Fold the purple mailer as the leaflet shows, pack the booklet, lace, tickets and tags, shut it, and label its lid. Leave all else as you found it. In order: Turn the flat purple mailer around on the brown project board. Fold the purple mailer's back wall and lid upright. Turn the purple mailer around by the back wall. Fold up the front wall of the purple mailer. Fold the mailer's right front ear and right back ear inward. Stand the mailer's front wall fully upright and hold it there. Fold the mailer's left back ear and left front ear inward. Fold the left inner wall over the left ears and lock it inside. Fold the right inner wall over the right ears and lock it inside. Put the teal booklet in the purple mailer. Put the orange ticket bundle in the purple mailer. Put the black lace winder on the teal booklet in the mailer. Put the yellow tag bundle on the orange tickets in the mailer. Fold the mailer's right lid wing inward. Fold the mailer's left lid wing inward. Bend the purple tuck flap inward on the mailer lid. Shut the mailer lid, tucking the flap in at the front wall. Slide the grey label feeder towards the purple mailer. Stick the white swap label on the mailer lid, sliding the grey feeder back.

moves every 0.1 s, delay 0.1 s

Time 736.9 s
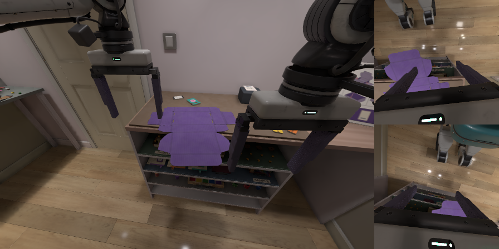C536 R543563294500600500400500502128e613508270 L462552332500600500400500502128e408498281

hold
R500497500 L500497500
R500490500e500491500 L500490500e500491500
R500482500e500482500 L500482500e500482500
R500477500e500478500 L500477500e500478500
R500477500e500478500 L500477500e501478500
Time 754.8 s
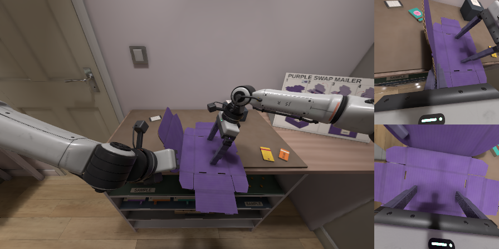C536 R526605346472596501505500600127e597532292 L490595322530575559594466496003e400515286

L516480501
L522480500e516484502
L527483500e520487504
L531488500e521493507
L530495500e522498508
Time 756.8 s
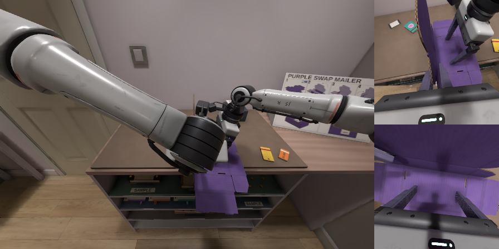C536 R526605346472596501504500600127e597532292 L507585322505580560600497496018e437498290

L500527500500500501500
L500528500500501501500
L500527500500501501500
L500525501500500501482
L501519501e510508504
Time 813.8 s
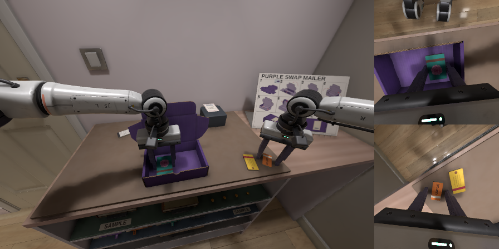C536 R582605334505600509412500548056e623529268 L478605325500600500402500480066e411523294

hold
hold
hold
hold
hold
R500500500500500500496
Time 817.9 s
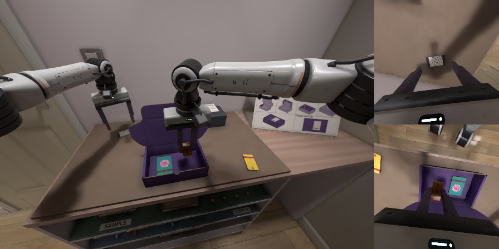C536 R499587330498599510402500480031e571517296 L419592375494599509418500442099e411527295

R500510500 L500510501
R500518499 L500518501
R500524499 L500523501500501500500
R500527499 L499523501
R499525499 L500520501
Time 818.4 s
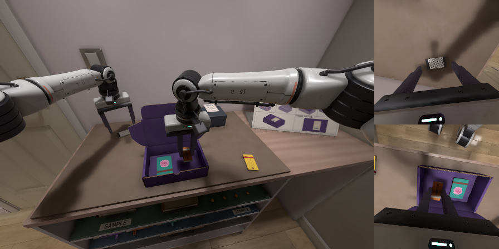C536 R499594330498599510402500480031e571521297 L419599375494599508418500442099e410530296

R500520499 L500514500
R500515500 L500508500
R500509500
R500505500 L500501500
R500502500
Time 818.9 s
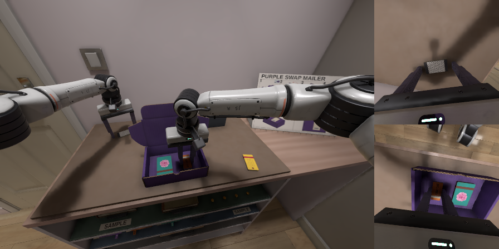C536 R499604330498599510402500480031e571526298 L419606376494599509418500443099e410533296

hold
R500500500500500500510 L500500500500500500472
hold
hold
hold
hold
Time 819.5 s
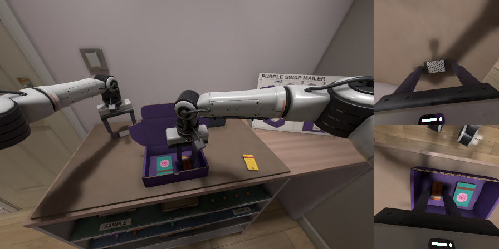C536 R499605330498599510402500480041e571526298 L418606376494599509418500443099e410533296

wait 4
L500500500500500500495
hold
hold
R500495500 L500496499
R500487500 L499492497500501500500
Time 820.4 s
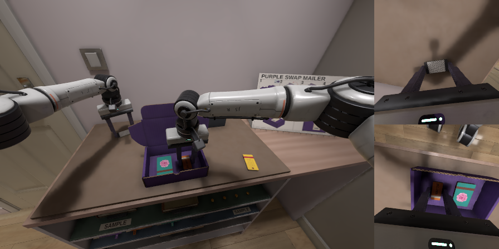C536 R499605330498599510402500480041e571526298 L418606376494599509418500443074e410533296

R500476500 L496487488
R501468500e501481495 L493485477500502500500
R504463500 L489486462500504500500
R509464500500501500505 L488489451499505500500
R521474500500503500500 L491490444499506499500e455489460
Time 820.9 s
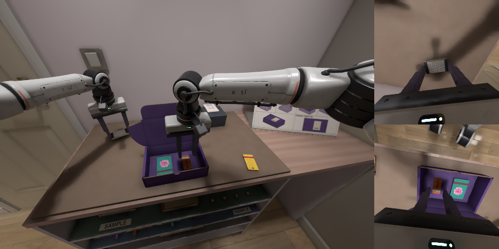C536 R500591330498599510402500480041e572518296 L416599366494599510416500446074e397528288

R535487500500504500513 L496490442499506499500
R548498501500506500500 L505489443498507500500
R556505501500507500506 L515488447498508500500
R559509501499507500500 L528488454498508500500
R559510501499507499505e542506480 L538488461498508500500
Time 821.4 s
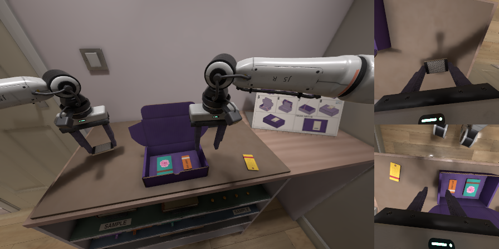C536 R521585330498599511401500489059e590516291 L416593336495599511410500457074e377525267

R558510501500507499500e540506477 L547488471499508500500e509487508
R557509501500507500500e538508476 L554489480499507500500e518484518
R555510501500507500500e533509476 L558492489499507500500e526484527
R550509501500506499500 L559495495499506499500e533485531
R537506501500504499500 L559498501500505499500e538487532
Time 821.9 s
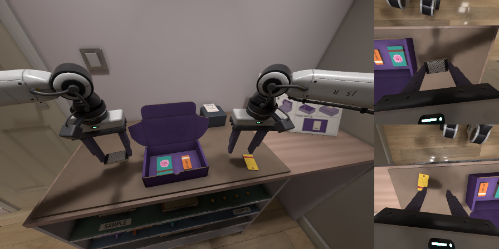C536 R552590331499599511400499502064e612521278 L442587322496599510405499470074e383518272

R524504500499503499500 L559500505500505499500e542490532
R512502500 L556500507500505499500e543493529
L551500507500504499500e541495523
L538500505
L524500504501502499500
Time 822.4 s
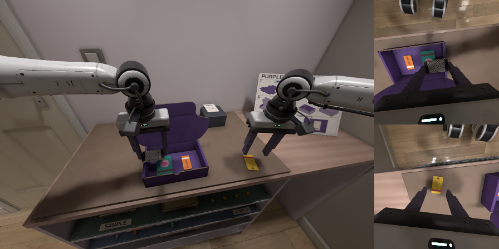C536 R564592331501600510400500507064e618523273 L473587324497599510402499478074e406513289

L511500502
L503500501
hold
hold
R500505500 L500506500
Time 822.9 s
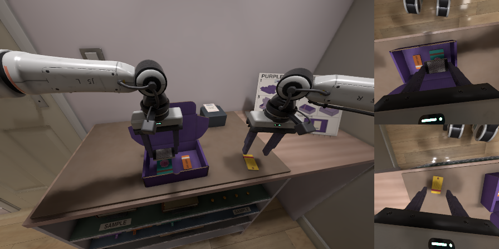C536 R564592331501599510400500507064e618523273 L480587326498599511402500480074e411513291

R500511500 L500512500
R500518500 L500521500
R500523500 L501526500
R500523500 L501525500
R500520500 L501521500
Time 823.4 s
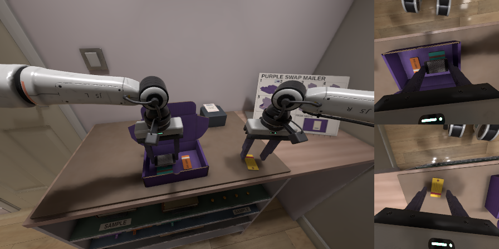C536 R564600331501600510400500506064e618526274 L480596326498599510402500480074e412516293

R500513500 L500514500
R500508500 L500507500
L499503500
R500501500
L500500500
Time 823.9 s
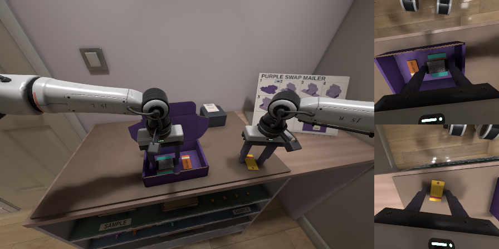C536 R564605331501600510400500507064e618528274 L480602326498599511402500480074e412520294

R500500500500500500472 L500500500500500500510
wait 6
R500500500500500500495
hold
hold
R499496500 L500494500
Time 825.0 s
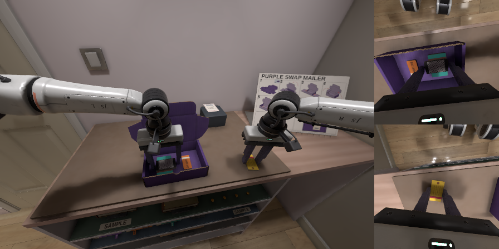C536 R564606331501599510400500507039e618528274 L480602326498599511402500480084e412520294

R496490500500499500500 L500486500
R486482500500498500500 L500474500
R474477500500497500500 L500465500500499500495e500482494
R460474500500495500500 L497464497499496498500e494482491
R449473500500494500500 L494469493499491495476
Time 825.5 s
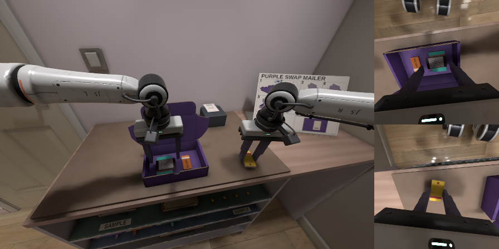C536 R558599331501599510400500504039e615525277 L480592326498599511402500479084e411515292

R443476499500493500500e464483523 L488481488499484492500
R440481499500493501500e459485523 L484491484498478489482
R438488499500492501500e456489522 L482497481497475486500
R437494499500492501500 L481500482497473485495
R440498499501493500500 L480501485495473485500
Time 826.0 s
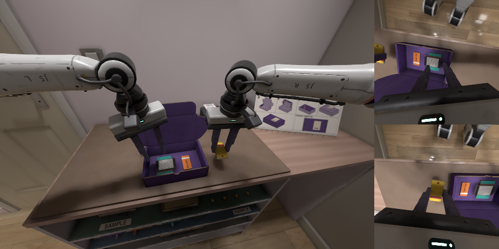C536 R527587331499600510400500491039e594517289 L473582319512599510415516449043e396514282

R446500500501493500500 L479501489494474486500
R459500500501495501500 L479501493492474486500
R474500500500497501500 L478500495491474485500
R488500500 L478499497491475485500
L478499497490476485496
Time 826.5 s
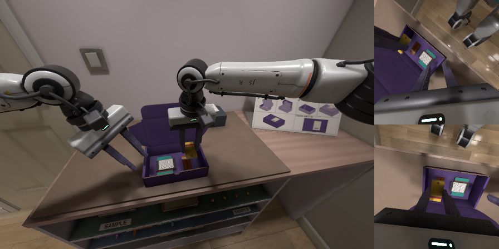C536 R502587330498599510402500480039e573517296 L462582313535593511458526413038e376524264

L478498498488476485500
L477497501486477486492
L478497506487479485500
L481497513489482484505
L485497527493487484500
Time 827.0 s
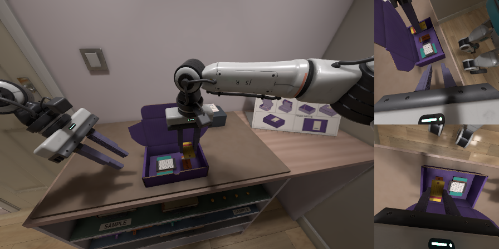C536 R501587330498599510402500480039e572517296 L450581313556582511506510401030e366534246

L491497540497492483500e503499509
L501499543500497485500
L512499539502499488500
L525499528501500493500
L533499517501500497500
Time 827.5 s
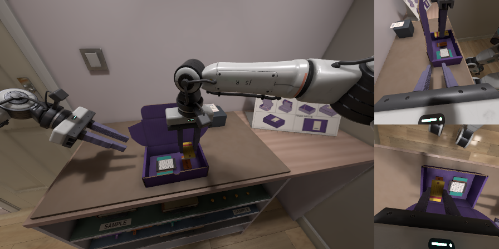C536 R501587330498599510402500480039e572517296 L447580332576564515520499402035e368535252

L537500510
L535500507
L526500504
L516500503
L508499501
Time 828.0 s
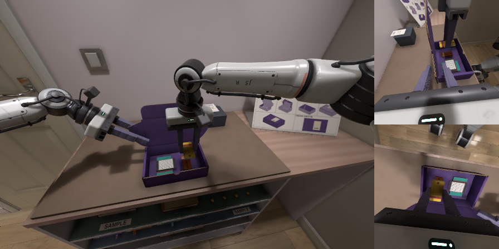C536 R501587330498599510402500480039e572517296 L464580338577562515520499402035e374534263

hold
L500500500
hold
R500501500
R500506500
R500512500
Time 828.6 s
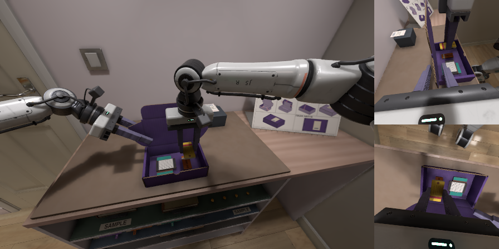C536 R501587330498599510402500480039e572517296 L467580338577561515520500402035e374533265

R499521500 L499500499
R499527500 L499500499501499500491
R499527500
R499522500 L500500500500500500465
R500515500 L499500500
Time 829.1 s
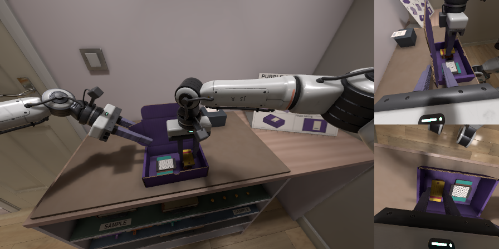C536 R500598330498600510402500480039e572523298 L466580338577561517521500402030e374533264

R500508500
R500503500
R500501500500499500510
hold
hold
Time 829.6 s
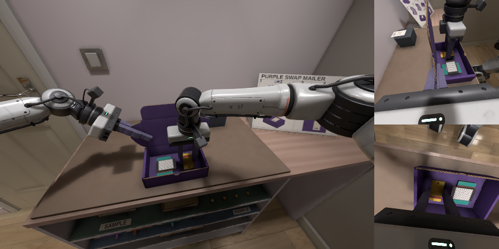C536 R500603330498599510402500479039e572525298 L466580338577561516520500402003e374534264

hold
hold
hold
R500494500
R500486500
R500474500e500484496
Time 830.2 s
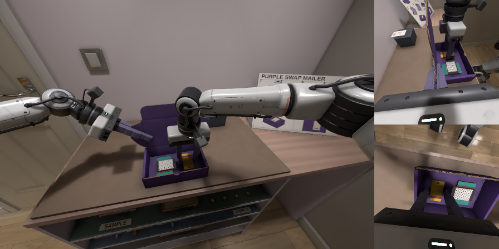C536 R500602330498599510402500479049e572525298 L466580338577561516520500402003e374533264

R501465500500501500500
R503463501499504502500
R506467501497508504494
R511478502495515506500
R514488503494521509500
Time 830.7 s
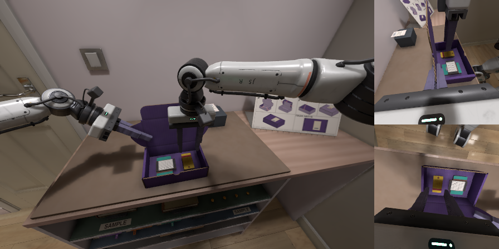C536 R502585330495600508401497485049e574517295 L466580338577561516520500402003e374533264

R517495503492524511500
R519498504492526512500
R520500504492527513494
R520499503491527513500
R519499504491527512500e532507486
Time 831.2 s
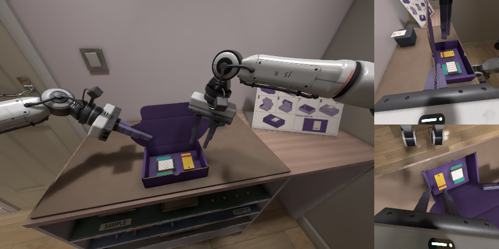C536 R511581332477597501408478532037e590521292 L466580338577561516520500402003e374533264

R518499504492527512496
R519499504492526512500
R520500503491526512500 L501500500501500501500
R519499504491527512500 L501500499502500501500
R518498506492526512500 L500501498504500501500
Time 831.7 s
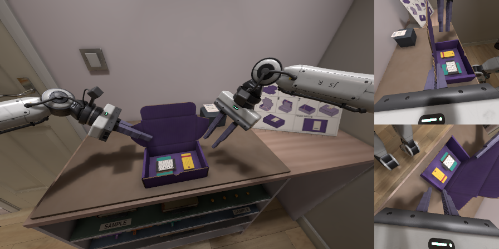C536 R522581334455589503443469576033e608526283 L466580338577561517520501402003e374533264

R515496512494521510500 L500501497508500502500
R510495520495516508500 L501501495511500503500e494497488
R503492531497510504500e491497508 L501501495512500503500
R497489539498505502500 L501501495512501503500
R491489537 L500501496509501502500
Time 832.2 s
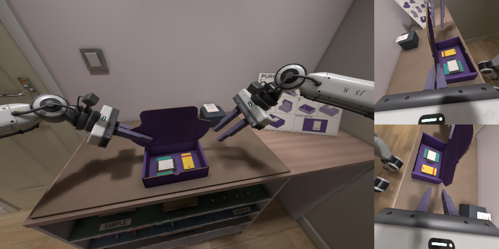C536 R528578344443582511479472594033e614529278 L467580336575560527521517404003e371533258

R487492528 L500500498506500501500
R483495514 L501500499503500501500
R482499501
R487502491
R492503485
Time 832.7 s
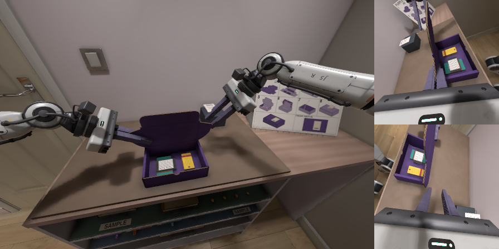C536 R521575355443582511480473594033e603527287 L467580335574559533520528406003e370534255

R496504483
R497505482
R495505482
R491505483
R486504487 L500500501
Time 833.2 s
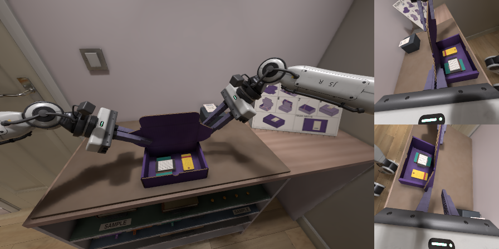C536 R518577347443582512481472594033e607527284 L467580335574559532519528406003e369534255

R483503490
R483502493e493494504
R483501496500500500492e493495504
R484499499e492497505
R485499500500500501480
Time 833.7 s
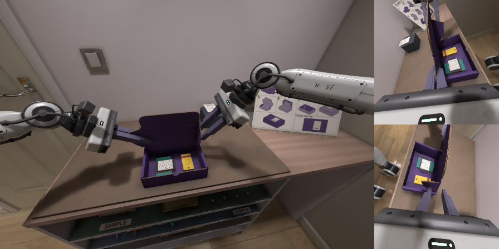C536 R511578342444582512480473594033e606526285 L467580335574559532520527406003e369534255

R489499501
R492499500
hold
R496499500500500501486
hold
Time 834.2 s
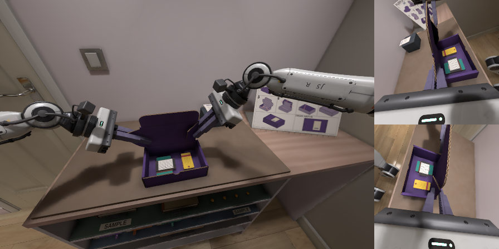C536 R507578342444582512480473594014e603525286 L466580335574559533520528406003e369534255

L501500500500500500500
hold
hold
L502500500500500500513
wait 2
L501500500
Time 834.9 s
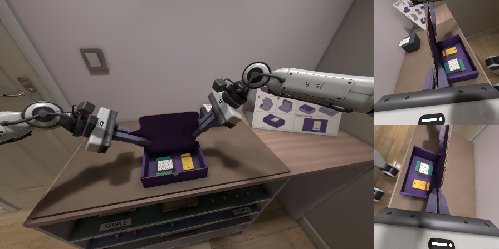C536 R506578342444582512480473594004e603525286 L467580335574559532519528406015e369534255

L498500500
L493500499
L485500497500500500507
L474501495
L464501493501500500506
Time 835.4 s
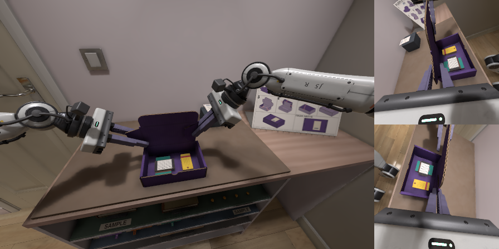C536 R506578342444582512480473594004e603525287 L462580334574559533519528406023e368535253

L460500494
L461498498501500500504
L469496508
L480494518
R500500500 L495494522
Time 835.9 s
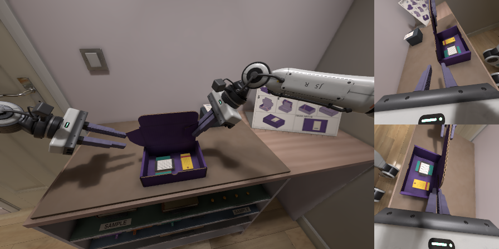C536 R506578342444582512480473594004e603525287 L443579335574558534520529406033e365538242

L508495519500500501500
L516497509
L518501499
L514503491
L510505487
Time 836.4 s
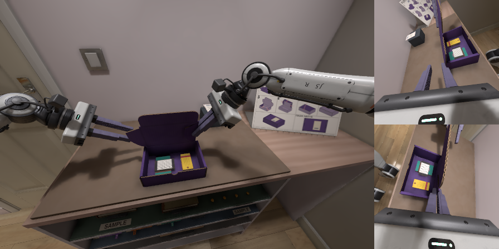C536 R506578342444582512480473594004e603525287 L449578339574559533519529406033e367537249

L509505485
L511505485
L513505487
L515505490e500498499
L517504494e502495505
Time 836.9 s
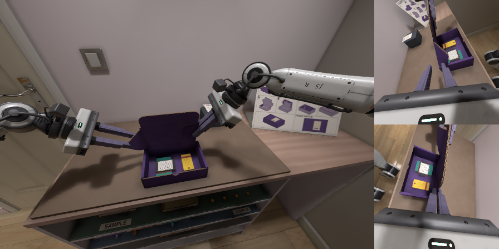C536 R507578342444582511479473594004e603525287 L454580333573559534520530407032e366538245

L518503497
L516501501
L515500503500500500493
L513499505
L511499505500500500480
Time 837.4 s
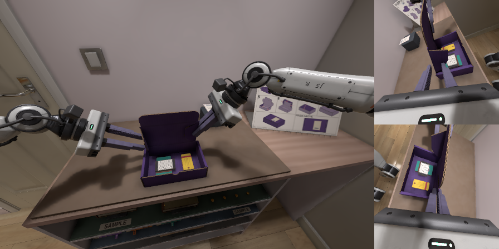C536 R507577342444582512480473594004e603525287 L462580332573559533519529406033e367535249

L508499504
L508500501
L506500501
hold
hold
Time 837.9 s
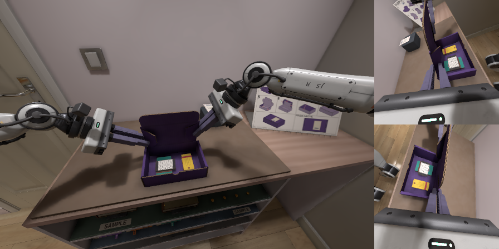C536 R507578342444582512480473594004e603525286 L465580334573559534519529406014e369534253

L502500500500500499493
L502500500500500499493
L502500500500500500493
hold
L502501499
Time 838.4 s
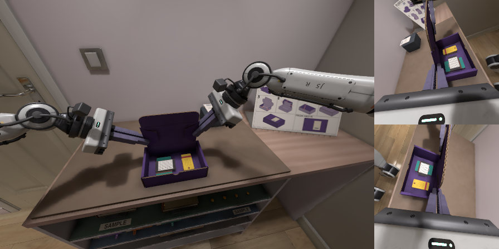C536 R507578342444582511479473594004e603525286 L465580334573559534520529406005e369534253

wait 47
R498499500500501500514
hold
hold
hold
hold
hold
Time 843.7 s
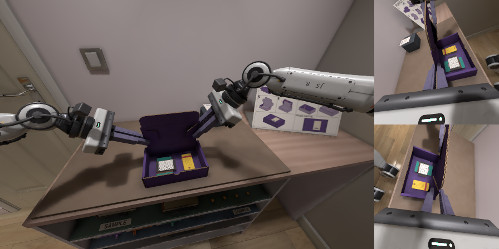C536 R506577342444582512480473594018e603525287 L465580334573559534520529406005e369534253

R500500500500500501514
R500501499501500501500
R502502496502501500517
R504502495502501500500
R507502495501500501505
